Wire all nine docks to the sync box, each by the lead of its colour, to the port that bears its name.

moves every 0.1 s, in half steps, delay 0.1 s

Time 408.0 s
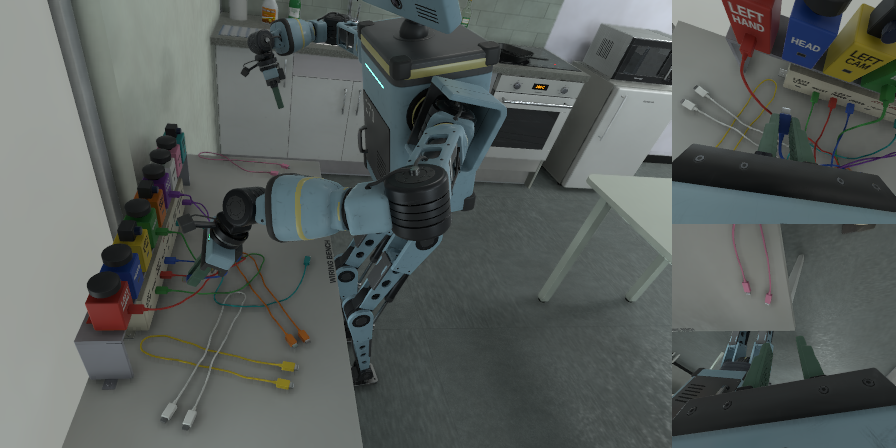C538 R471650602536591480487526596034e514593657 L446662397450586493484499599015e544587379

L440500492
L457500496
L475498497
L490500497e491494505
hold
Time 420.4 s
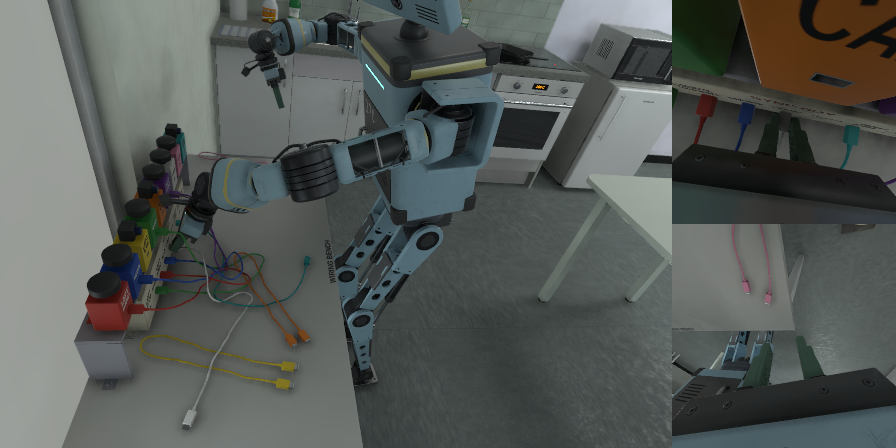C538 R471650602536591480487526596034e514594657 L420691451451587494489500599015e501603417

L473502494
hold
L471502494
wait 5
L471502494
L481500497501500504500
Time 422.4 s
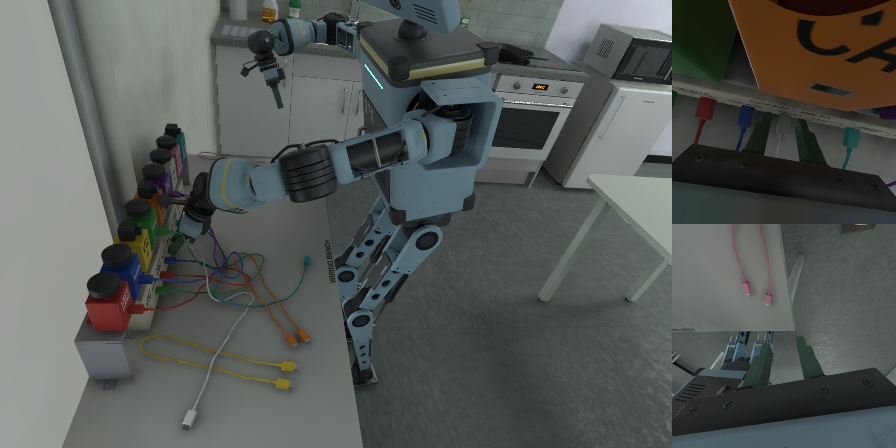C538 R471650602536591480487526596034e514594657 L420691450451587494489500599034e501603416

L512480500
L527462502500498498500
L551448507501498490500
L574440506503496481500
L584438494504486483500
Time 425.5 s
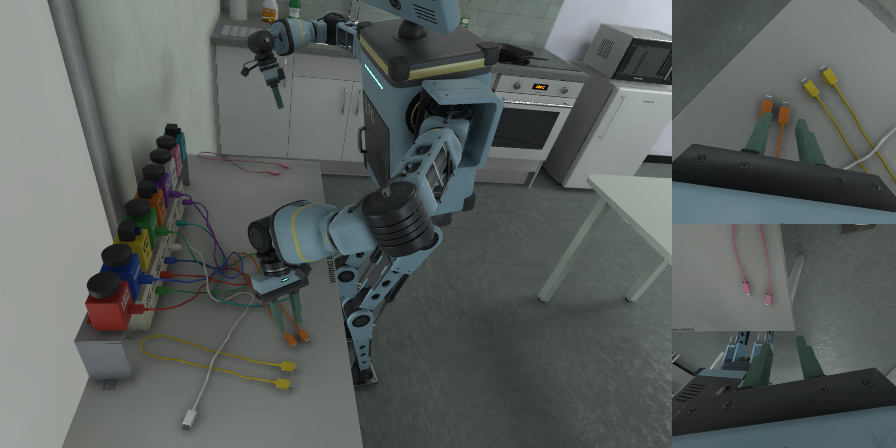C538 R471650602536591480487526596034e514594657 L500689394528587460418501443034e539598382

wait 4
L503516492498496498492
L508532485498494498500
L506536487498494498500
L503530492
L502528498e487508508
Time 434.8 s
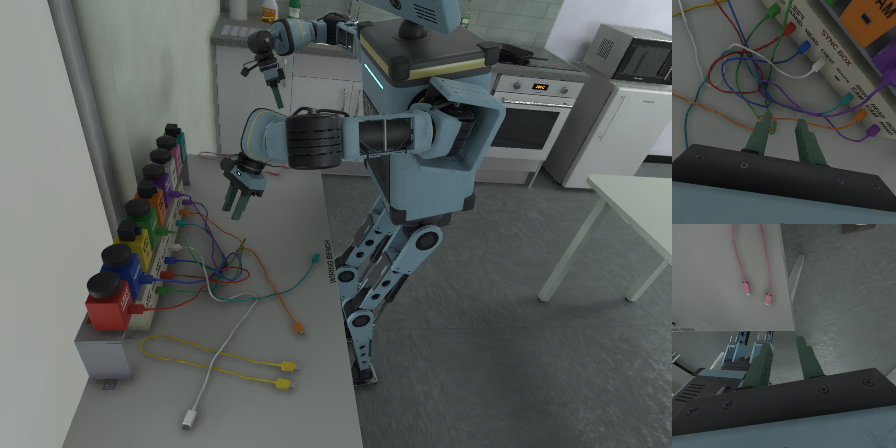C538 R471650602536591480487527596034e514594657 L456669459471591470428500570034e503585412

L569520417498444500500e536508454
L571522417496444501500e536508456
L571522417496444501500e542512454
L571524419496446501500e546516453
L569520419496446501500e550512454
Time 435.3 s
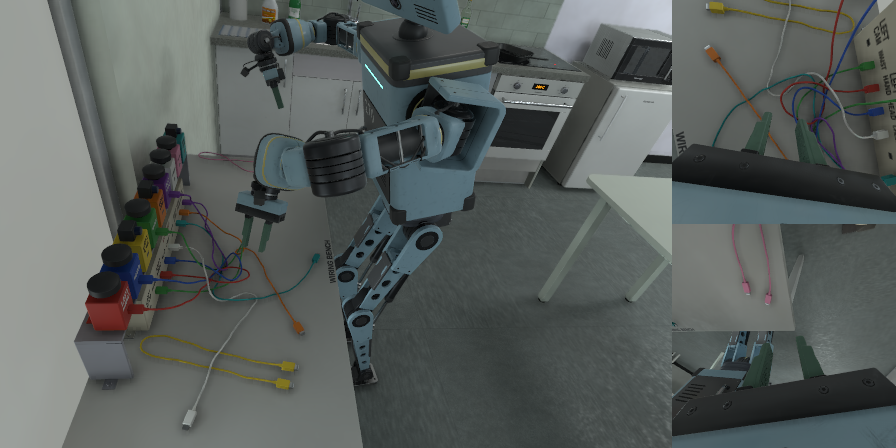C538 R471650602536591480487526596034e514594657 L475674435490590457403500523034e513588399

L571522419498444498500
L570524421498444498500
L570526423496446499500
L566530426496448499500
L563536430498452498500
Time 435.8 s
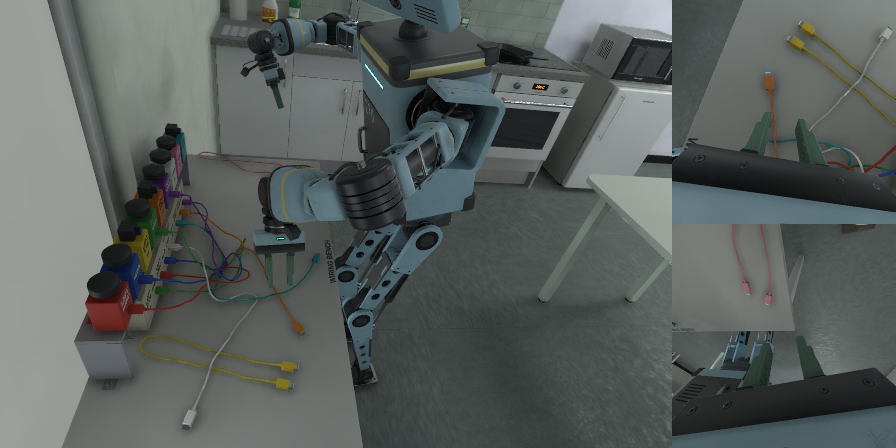C538 R471650602536591480487526596034e514593657 L494681413514588455404500471034e529592387

L553534444500460498500
L540528458498468498500e540522482
L526518472498480500500
L514510484500490500500
L505504493500494500500
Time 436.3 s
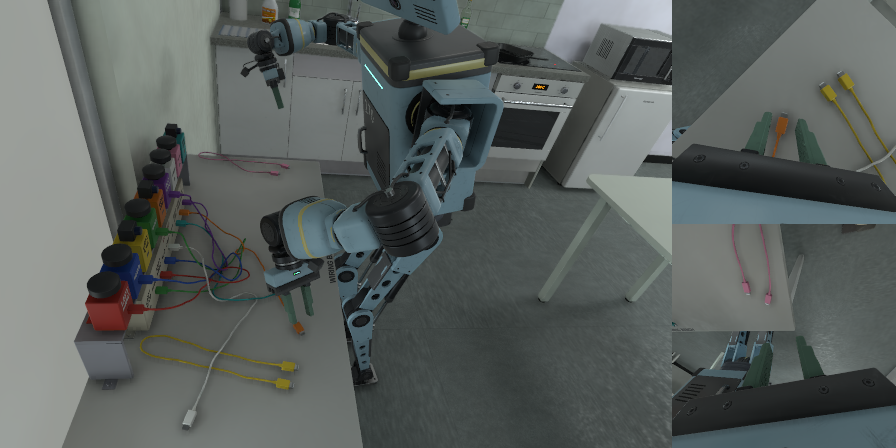C538 R471650602536591480487526596034e514594657 L507689399530587461420501440034e541597381

hold
hold
hold
L500500498
hold
hold
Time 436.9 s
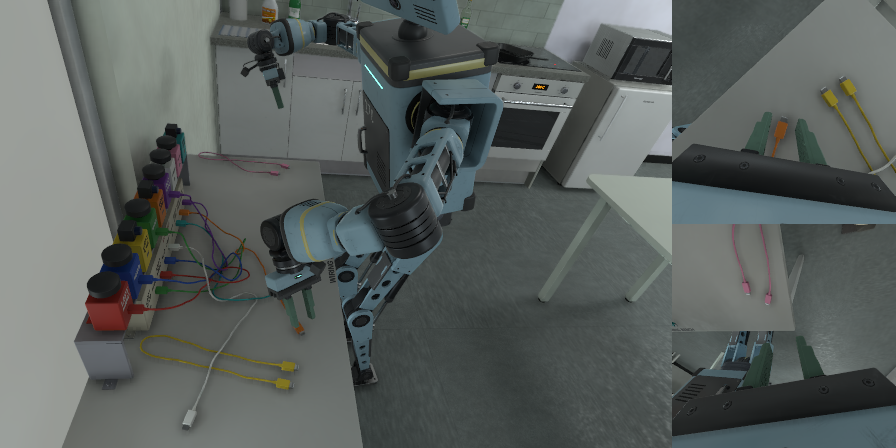C538 R471650602536591480487526596034e514594657 L508689398531587462421501438034e542597380

hold
L493514509498508498500
L486530514498516498500
L488534512498514498500
L493530507498508500500
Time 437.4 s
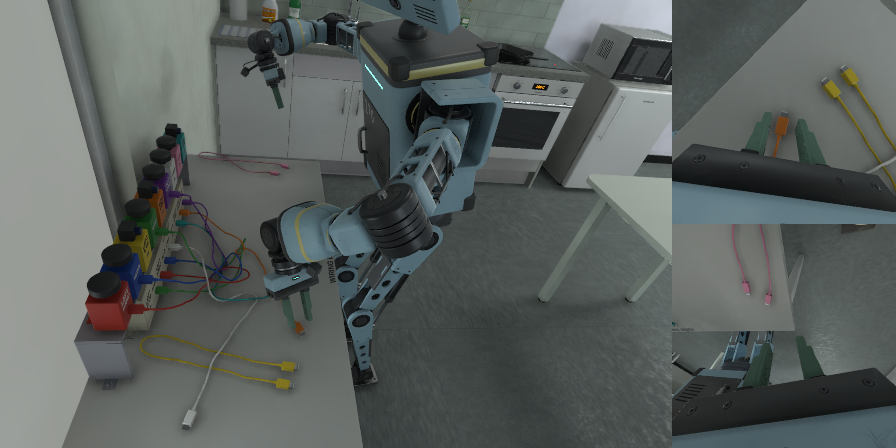C538 R471650602536591480487526596034e514594657 L506693399529586458417501444034e538599382

L496528503
L500524500
L500514500
hold
L500504500500500500466
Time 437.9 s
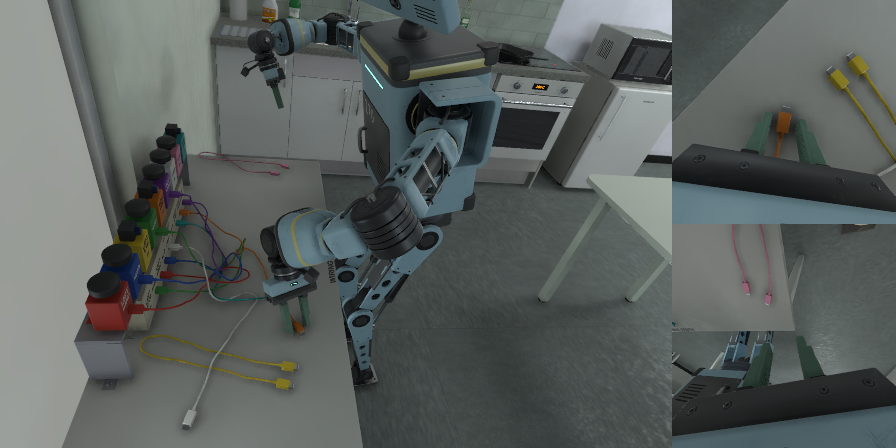C538 R471650602536591480487526596034e514594657 L505699400528586457416500446034e535602384

hold
hold
hold
hold
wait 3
L500478498
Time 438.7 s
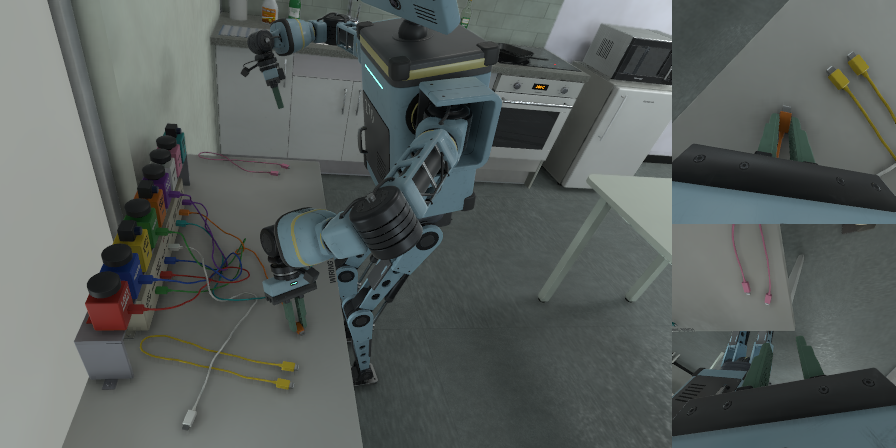C538 R471650602536591480487526596034e514594657 L505699400528586457416500446015e535603384

L498450500500502500500
L485428510500514500500
L471426522500528500500
L452442535500542500500
L439462543500554498500e456476520
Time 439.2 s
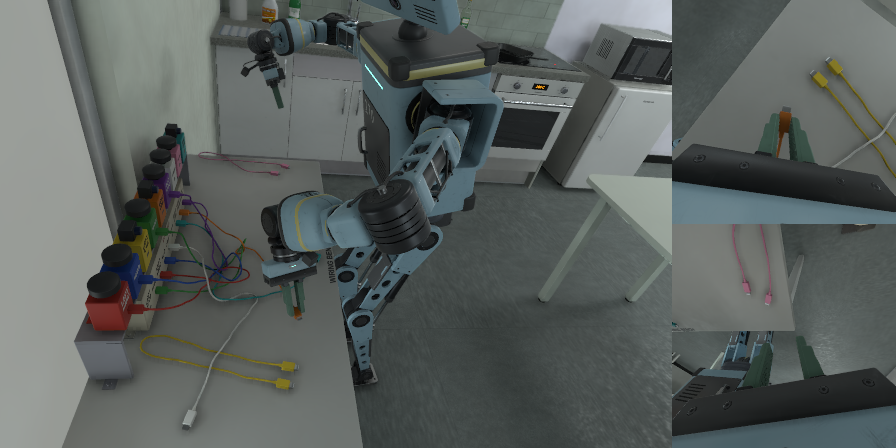C538 R471650602536591480487526596034e514594657 L502685402523586454411500455015e537597382

L436474547500558498500e453480525
L434478548500558500500e457484526
L434480550500558502500e461484526
L434480550500560502500
L435480552500560500500
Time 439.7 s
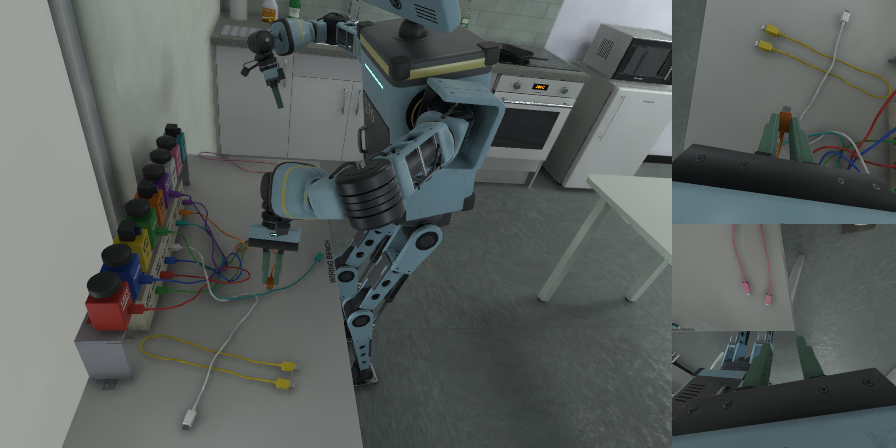C538 R471650602536591480487526596034e514593657 L485677415497586449400500507015e526591389

L435476552500558500500
L435476552500558500500
L437478553500558502500
L437478553500558502500
L437476553500558500500e482476517
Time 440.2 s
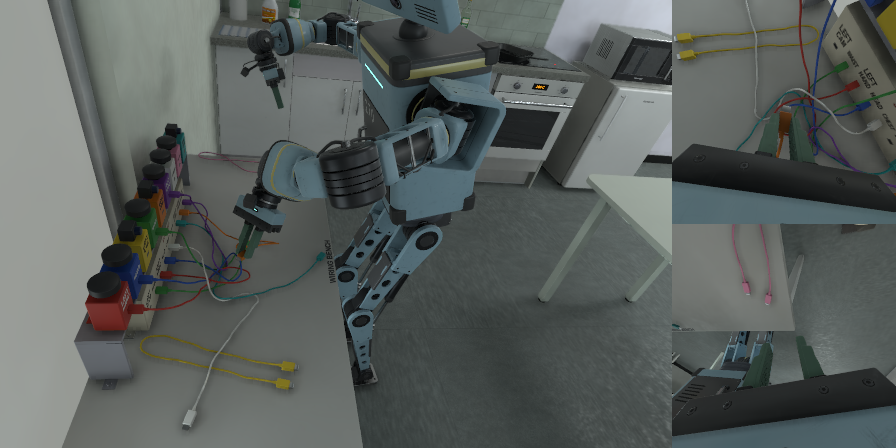C538 R471650602536591480487526596034e514593657 L468672429472586457417501555015e519587394

L437476555500560500500e482474519
L437478557500560500500
L439476557500558502500
L437476553500556502500
L429480540500546502500
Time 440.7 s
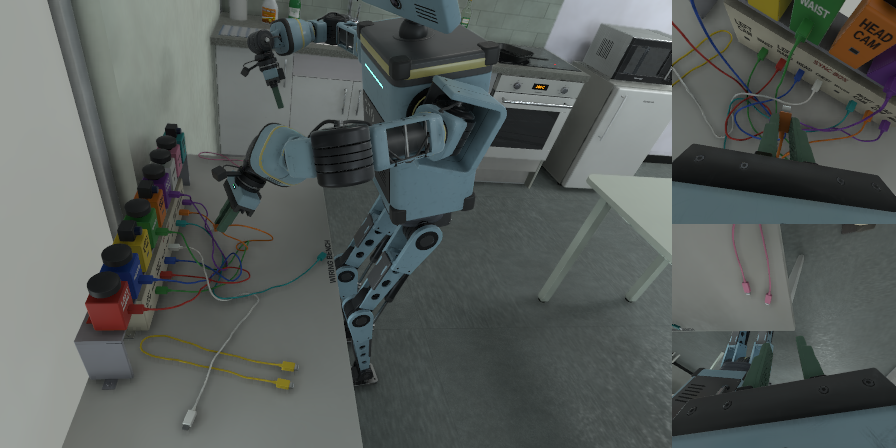C538 R471650602536591480487526596034e514593657 L450665446453586481464501593015e514581399

L422486523500532500500
L426494508500516500500
L437498499
L457498494
L475498493
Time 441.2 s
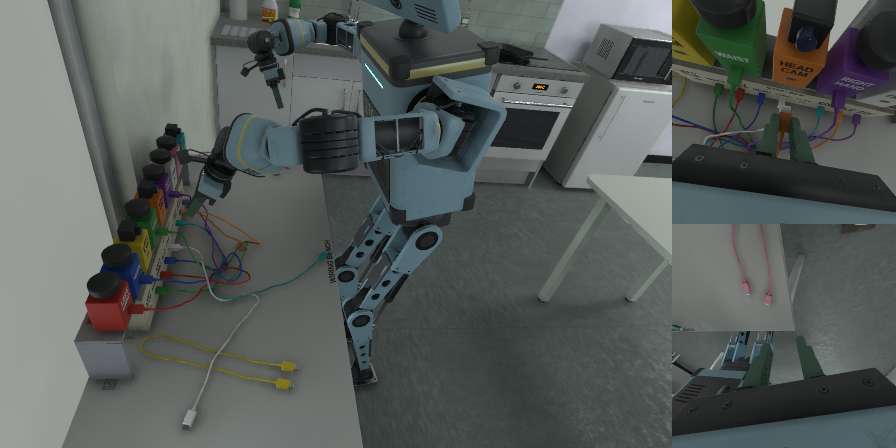C538 R471650602536591480487526596034e514593657 L430662452450586494489500599015e508581406

L490500497
hold
L498500500
hold
L500500500500502500500
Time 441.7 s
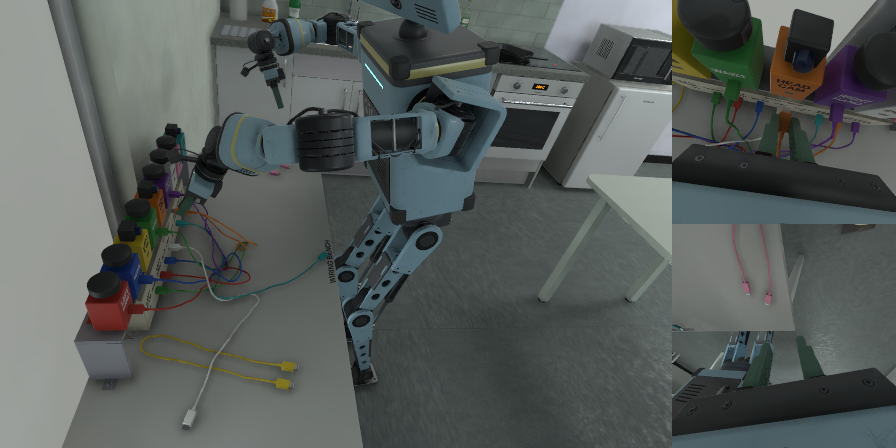C538 R471650602536591480487526596034e514593657 L427662451449586494489500599015e507581408

Le500492502
hold
hold
L490504497500498498500
L479504495
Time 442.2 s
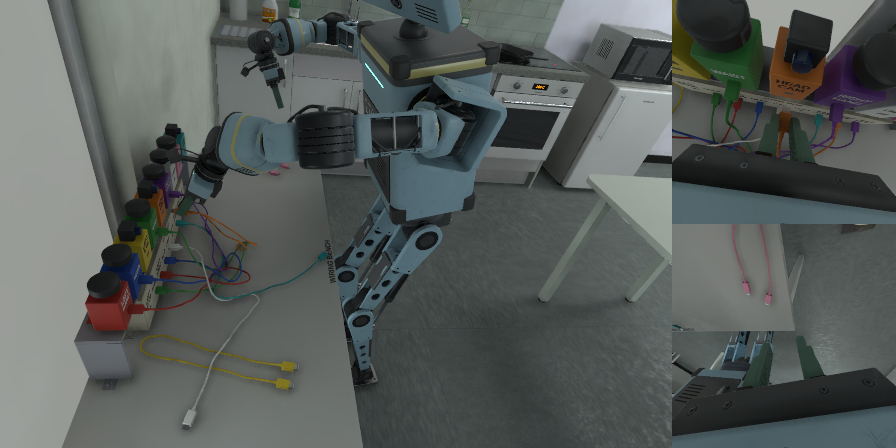C538 R471650602536591480487526596034e514593657 L427662451449586494490500599015e507580408

L475502495
L477502497
L479500497
L481500497
L475502495
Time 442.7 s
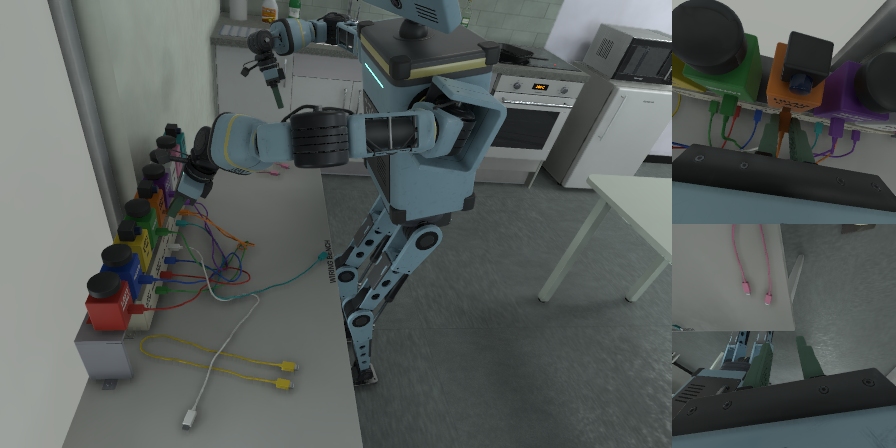C538 R471650602536591480487526596034e514593657 L422662450450587494489500599015e504582411

L471502494499500504500
L471502494
L475502493
hold
hold
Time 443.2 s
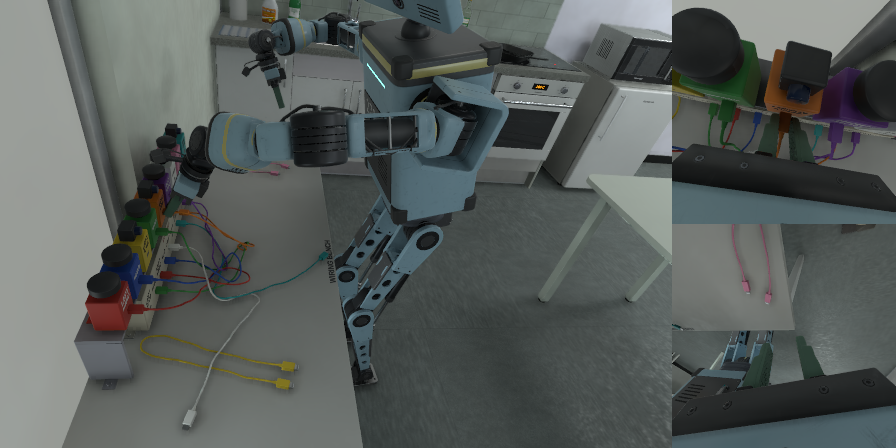C538 R472650602536591480487526596034e514593657 L420662450451587494489501599015e503583413

hold
L473502494
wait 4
L485502496
L496500499501500504500
L498500498
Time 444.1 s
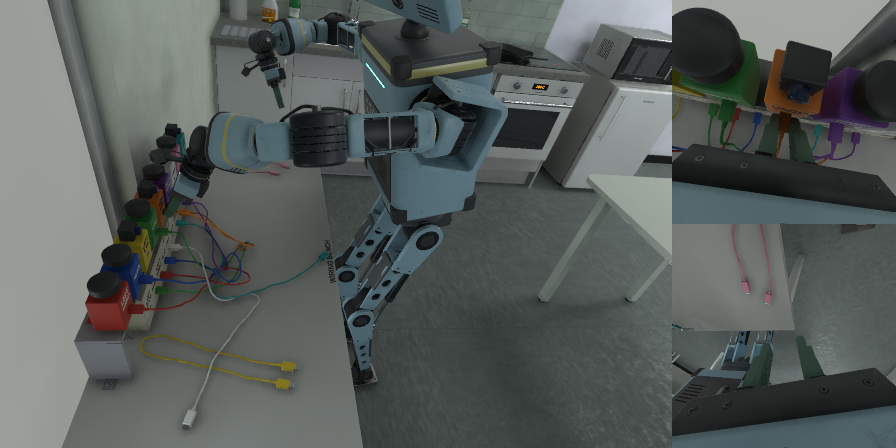C538 R471650602536591480487526596034e514593657 L420663450451587494489501599015e503583412

hold
hold
L498500498500500500519
hold
hold
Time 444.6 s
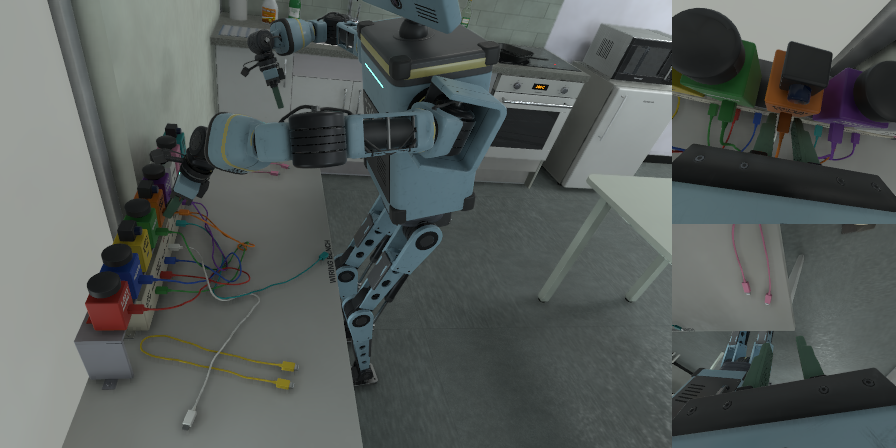C538 R471650602536591480487526596034e514593657 L420662450451587494489500599029e504582412

hold
L506490501
L519474503
L543466506501500492500
L578474511503500477500
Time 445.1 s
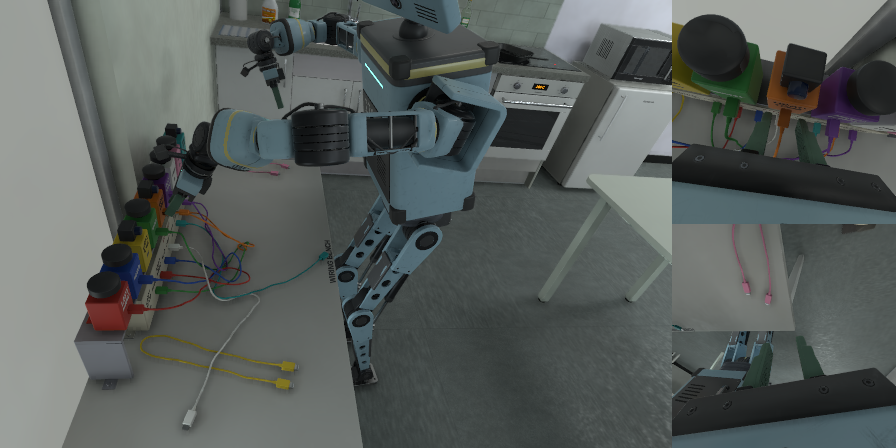C538 R471650602536591480487526596034e514593657 L423659451451587494489501599034e505580410

L600484510505500467500
L612490504507500463500e530472469
L609494488509498464500
L602496467512496470500
L596496450512496474500
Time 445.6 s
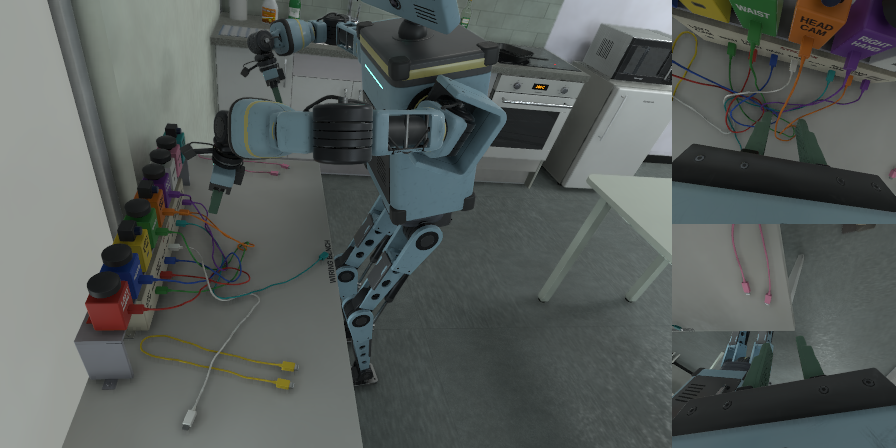C538 R471650602536591480487526596034e514594657 L447655451476597498488499599034e513573402

L595500442515496476500
L591500441515498476500
L588500439515498476500e580512448
L589500441517498477500e582512454
L591500441517498477500
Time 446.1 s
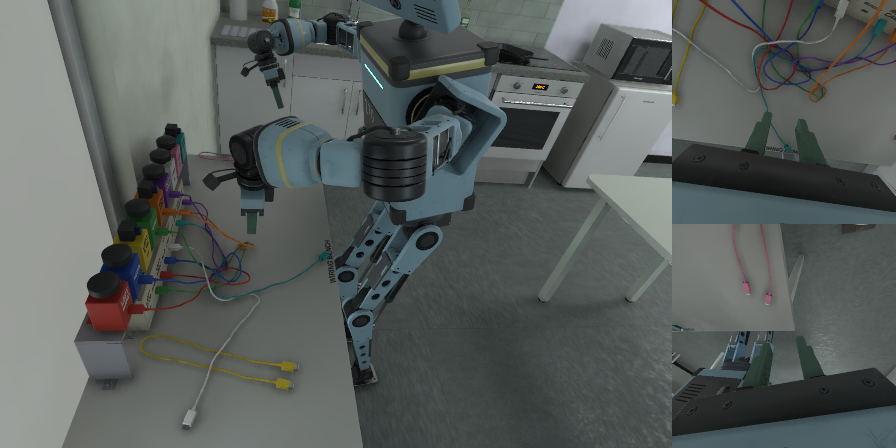C538 R471650602536591480487527596034e514594657 L475654433500599512483488598034e533576385

L589500441515498478500
L589498441515498480500
L589498441515500480500
L587498441515500480500
L574498449514500482500
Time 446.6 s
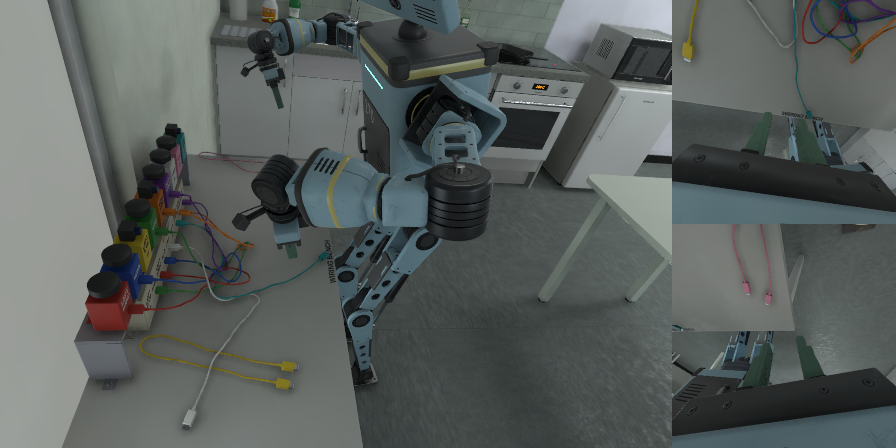C538 R471650602536591480487527596034e514594657 L499653417519594527479477595034e557582376

L555498462510502486500
L533498477505502491500
L513500490501500496500
hold
hold
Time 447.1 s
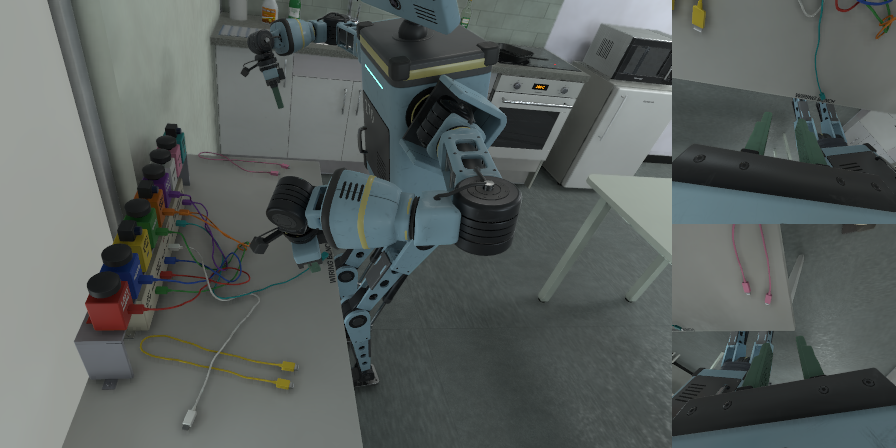C538 R471650602536591480487526596034e514594657 L510653410527590534477472593034e569586374

B500502500
B499507499
B498513498
B497520498
B496526498
B496530497
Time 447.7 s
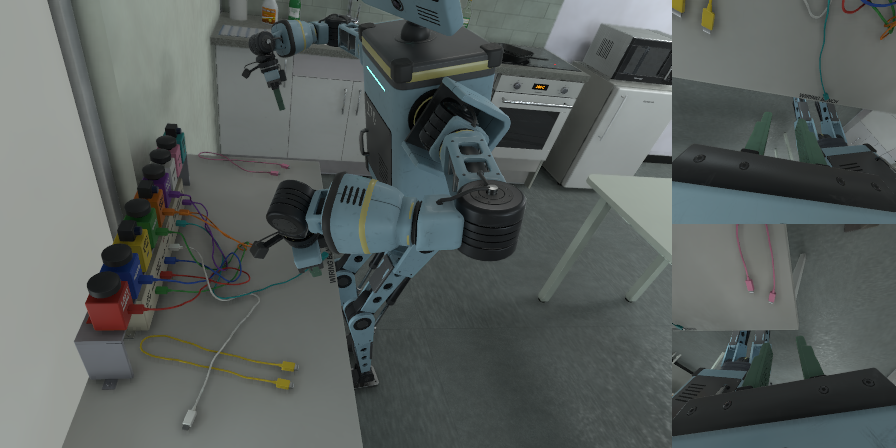C538 R473650598536591479488527596034e516594652 L511653405527590533477473593034e570586369

B496532496
B496533496
B496532496
B496529497
B496525497
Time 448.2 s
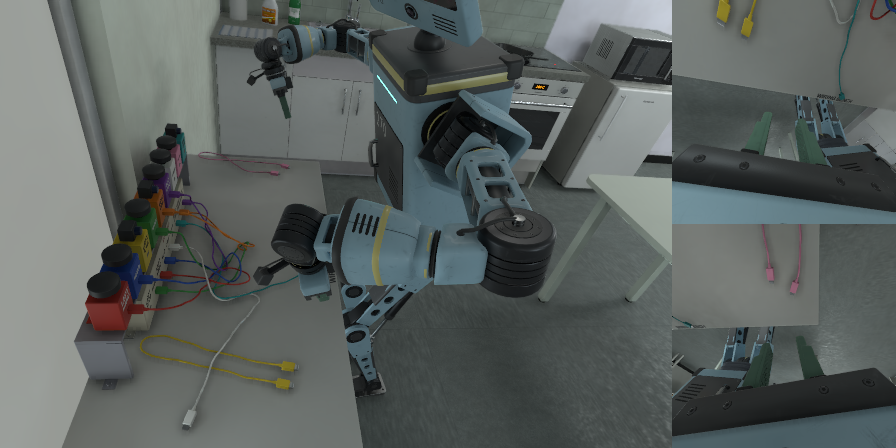C538 R479650582536591479489526596034e523594636 L515653389528590533478472594034e573586352

B497520498
B498514498
hold
hold
hold
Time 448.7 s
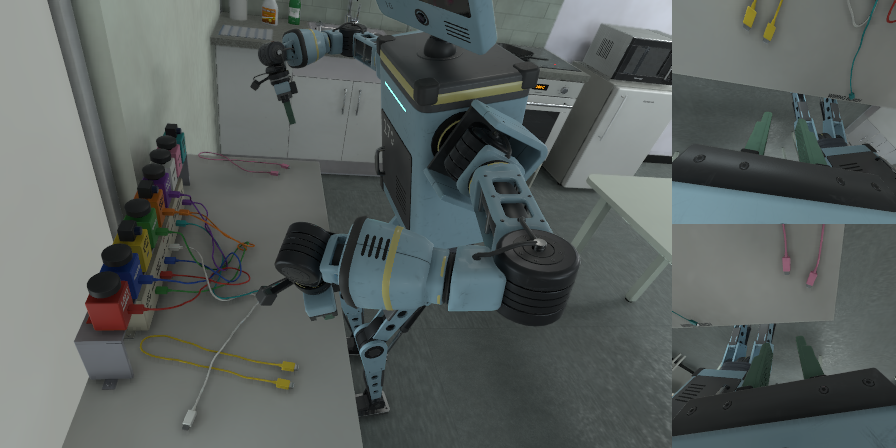C538 R483650573536591479490526596034e528594627 L517653380528590533479472594034e575586343

hold
hold
hold
hold
hold
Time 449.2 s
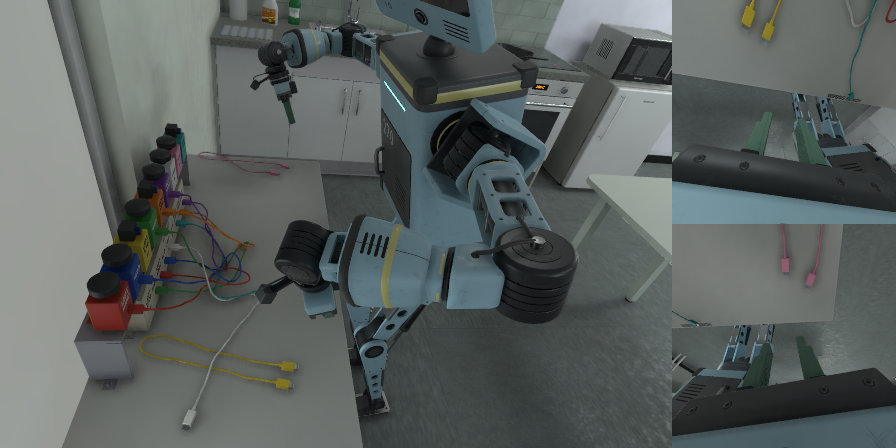C538 R483650574536591479490526596034e528594628 L517653380528590533479472594034e575586343

R496506499501516504500
R491512495501532510500
R487518494504544514500
R485520494506550515500
R485522494506554515500
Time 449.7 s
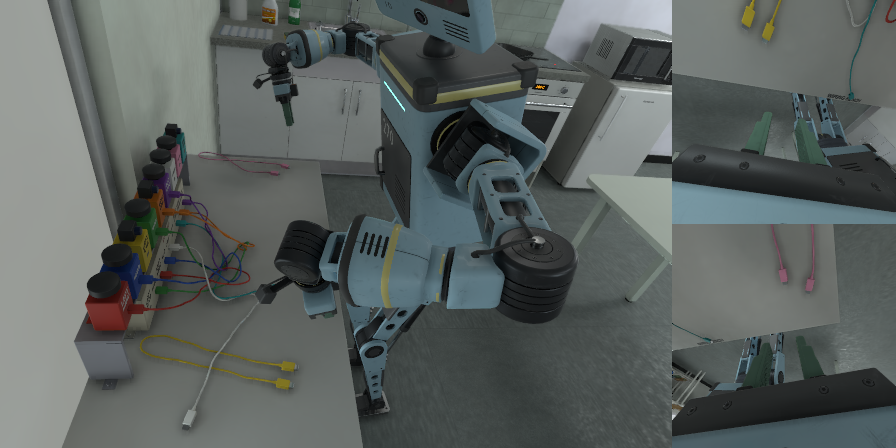C538 R482652573527593475504525597034e532593629 L517653380528590533479472594034e575586343

R483522494508556515500
R483520496510556513500
R485520496510554513500
R486522498512554512500
R486522500514556510500
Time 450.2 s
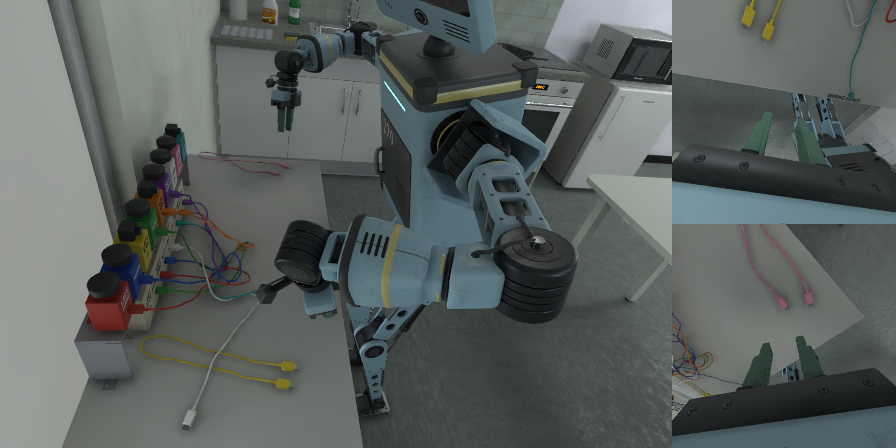C538 R477658572498597476553521582034e538592631 L517653380528590533479472594034e575586343

R488522500515556508500
R488520502517556508500
R488520502517556506500
R490522501517554504500
R490522503518554501500
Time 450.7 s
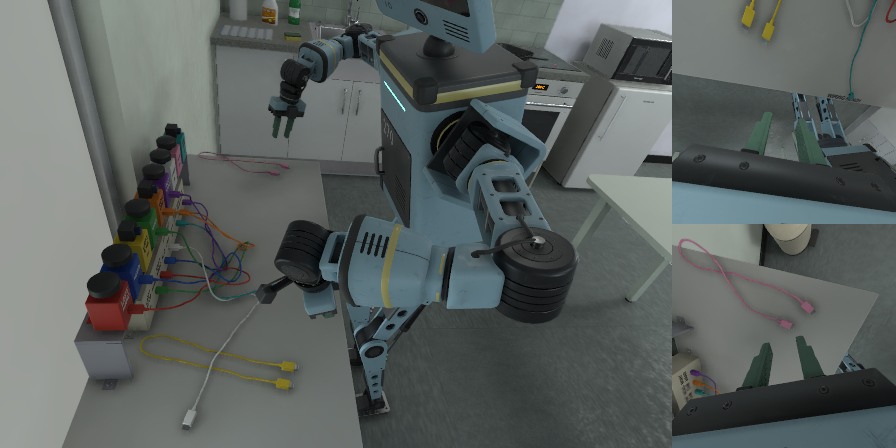C538 R473664572483598497587517547034e534594630 L517653380528590533479472594034e575586343

R490520503518556501500e450518477
R492520503518556499500e445518471
R494520503518556497500
R496522503518556495500
R496518501517554494500
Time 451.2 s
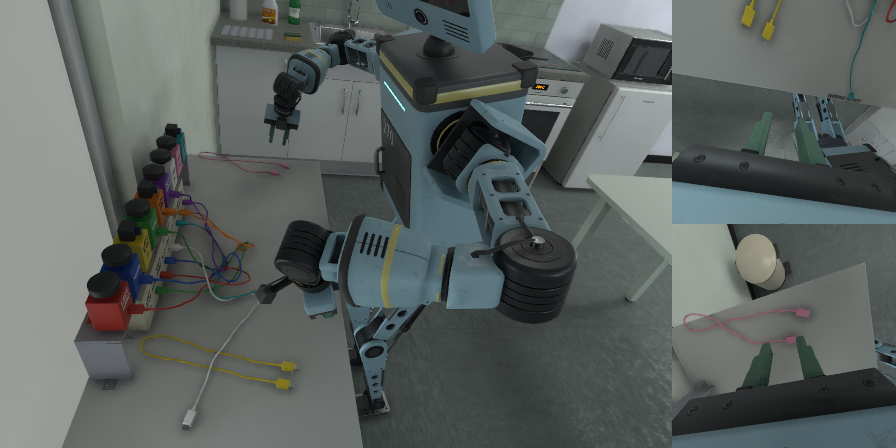C538 R471670573487597522599513499034e520600623 L517653380528590533479473594034e575587343

R496520499517554492500
R498520498517556492500
R500518498517554490500
R498516498514554488500
R497516496512554486500
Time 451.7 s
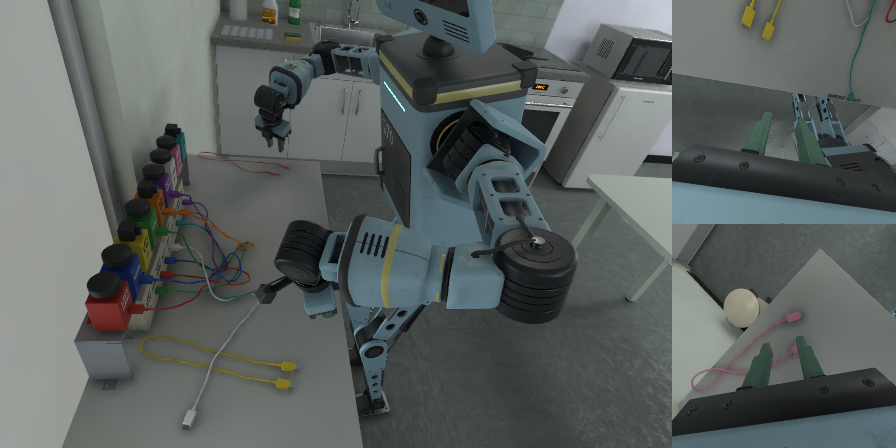C538 R470675573511592537587509451034e507607613 L517653380528590533479472594034e575587343

R499516494510554484500e471514468
R499516492510554484500
R499514492508554485500
R499516490506554483500
R499520490505554481500
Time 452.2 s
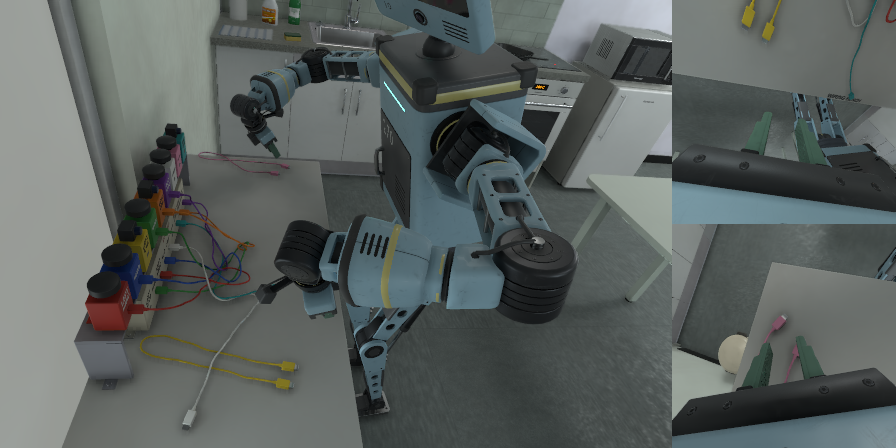C538 R470680571543585531551505414034e500612605 L517653380528590533479472594034e575587343

R496522488501554482500
R496522488500552484500
R497520490500544486500
R497516490498534488500
R497510494499522494500
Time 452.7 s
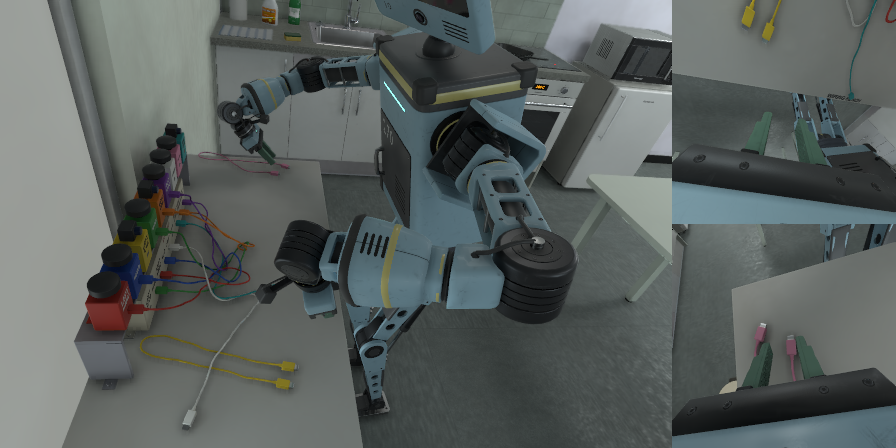C538 R469685568566575505505501400034e497618598 L517653380528590533479472594034e575587343

R499508496499512496500
R500504498500506498500
R500500500500502500500
R498500500
hold
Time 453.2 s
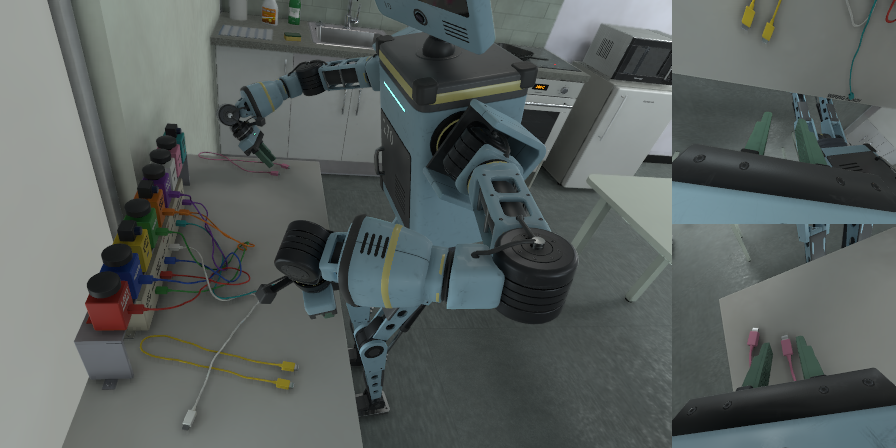C538 R469687567569572496493501400034e497620597 L517653380528590533479472594034e575587343

R500500500
hold
hold
R508518499500498502500
R516534498502494502500
R514538500502494502500
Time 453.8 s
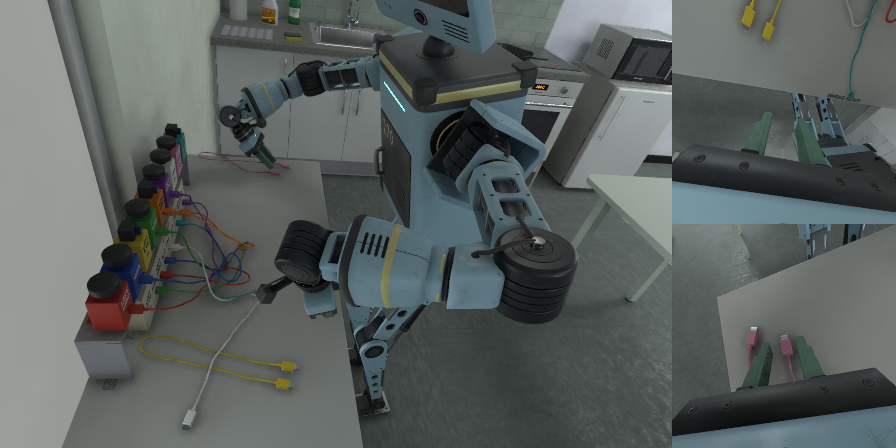C538 R470690567568573497494501400034e497620597 L517653380528590533479472594034e575587343

R506532499502496502500
R502528500
R502524500
R502516500
hold
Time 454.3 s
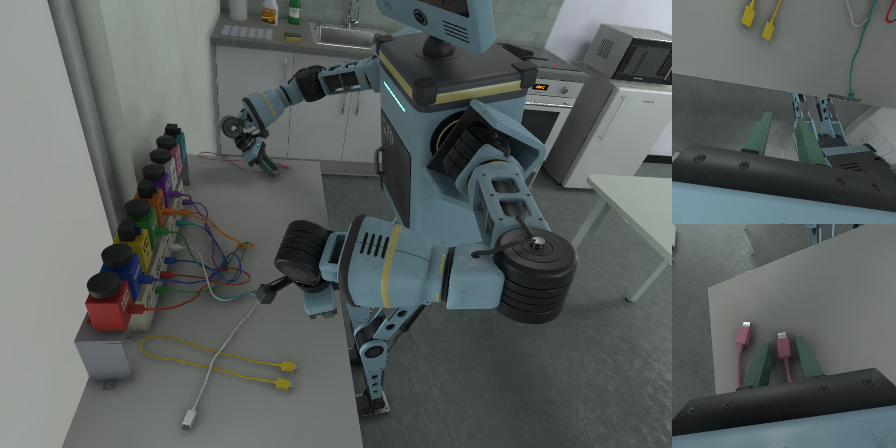C538 R471697566568573500497502400034e497624595 L517653380528590533479472594034e575587343

R500508500500500500466
hold
hold
hold
hold
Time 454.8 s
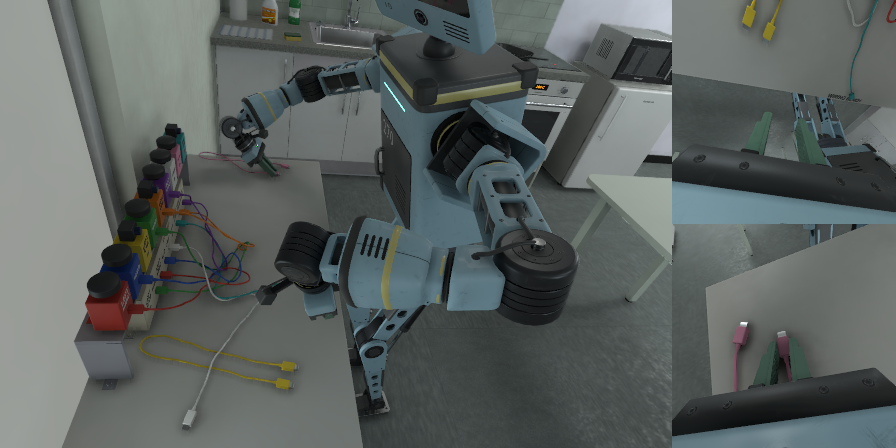C538 R471697565569573499497501400015e497624594 L517653380528590533479472594034e575587343

hold
hold
R503508506
R503508506502500502500
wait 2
R503480506
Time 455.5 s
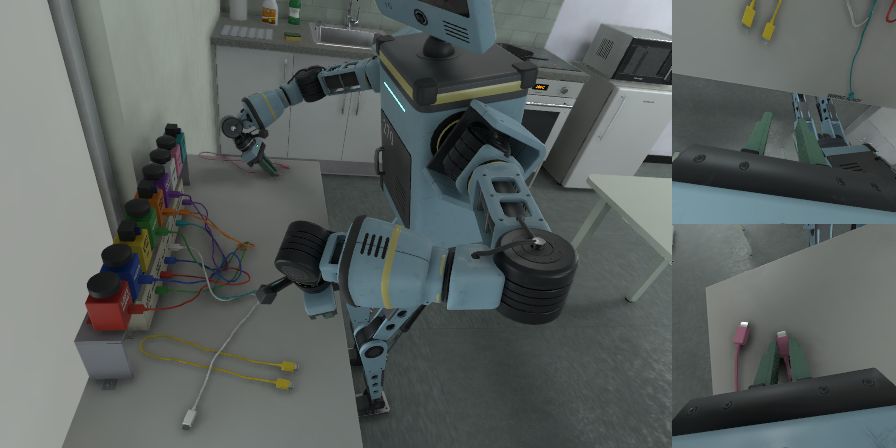C538 R471697566568573499497501400015e497624594 L517653380528590533479472594034e575587343

R505452503502498502500
R515430490500484500500
R531432477500468500500e496460515
R541450464500454500500e484456500
R544470457500446498500e471458482
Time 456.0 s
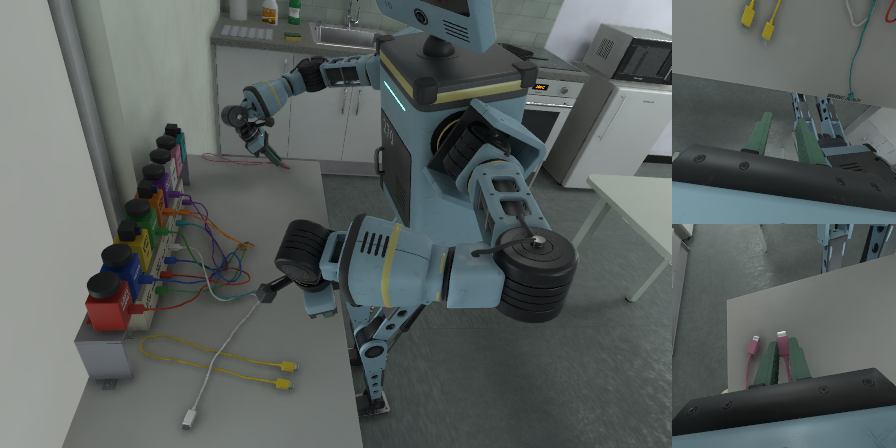C538 R476683563566574511514502401015e498617599 L517652380528590533479472594034e575586343

R536488452499442496500e458462460
R515488449500440498500e449458441
R492492447500440500500e449464424
R476496445500442500500e453468412
R462496443500442500500e461476409
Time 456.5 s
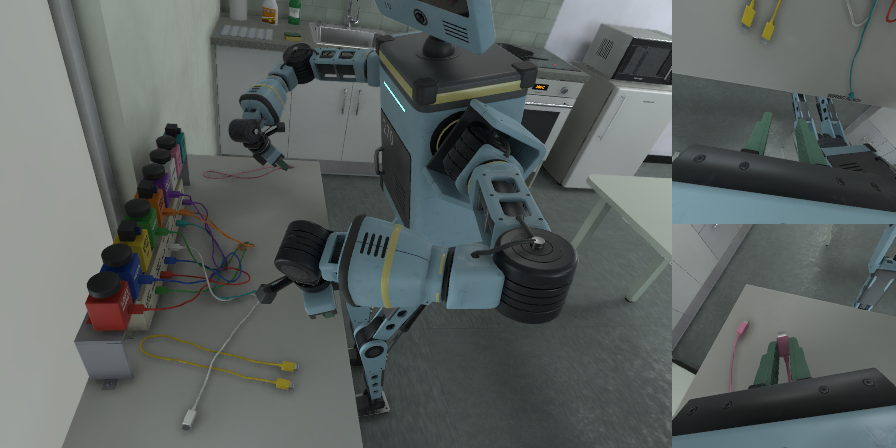C538 R480679549551573545565502424015e487606587 L517653380528590533479472594034e575587343

R455496440498440500500e466476406
R449494439498440500500e472474405
R442486435500442502500e481476412
R442482434500440502500e488482419
R442482434498440500500e494482428
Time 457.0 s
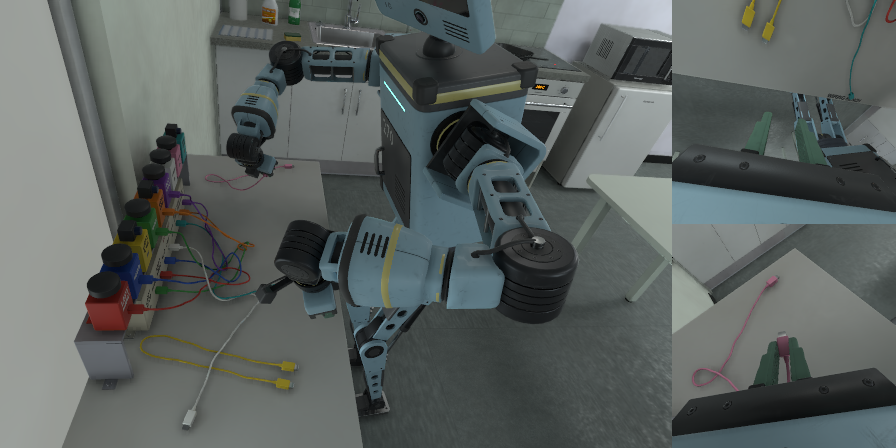C538 R468677534522573564594502465015e478599561 L517653380528590533479472594034e575587343

R446480433498440500500
R450480432500440500500
R458480433500440500500
R464478432498440500500
R470478432498440500500
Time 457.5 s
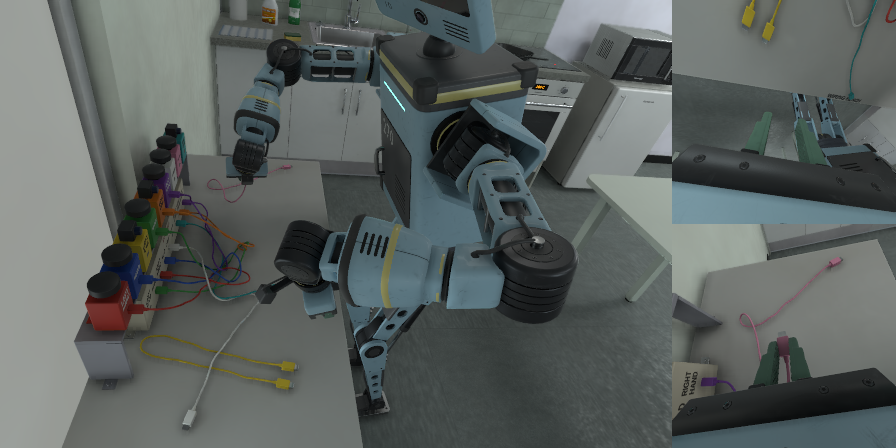C538 R452671513480573565596502528015e477594544 L517653380528590533479472594034e575586343

R476480431500440500500
R482482430500440500500e503484481
R486484429498442500500
R488490431498442500500
R490500431500440500500
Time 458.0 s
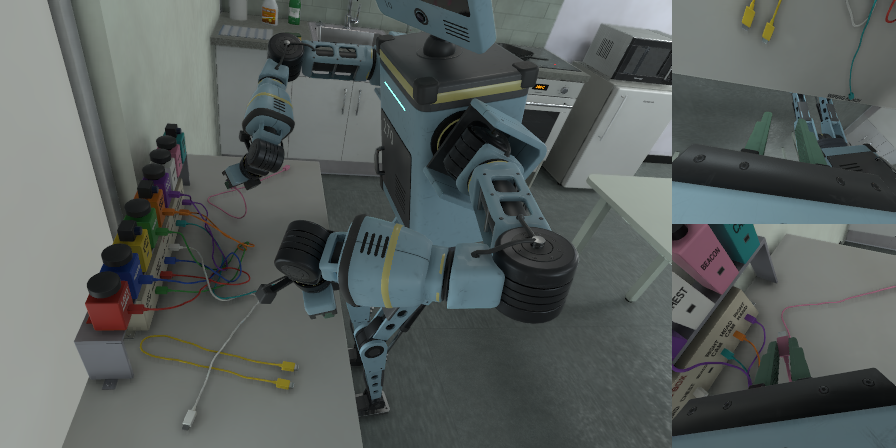C538 R447666496450573547570502571015e478588537 L517653380528590533479472594034e575586343

R488516427500440500500
R483534426498440498500
R479556426498442498500
R474572429498444500500
R467578436498450500500
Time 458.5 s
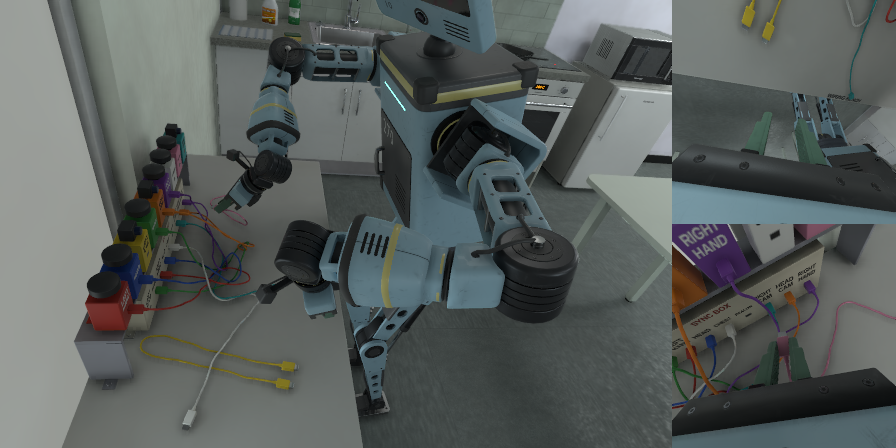C538 R442672476433573513520502598015e479590533 L517653380528590533479472594034e575586343

R456572446498458500500
R449554465498476500500
R447534483498492500500
R457516494
R473504498
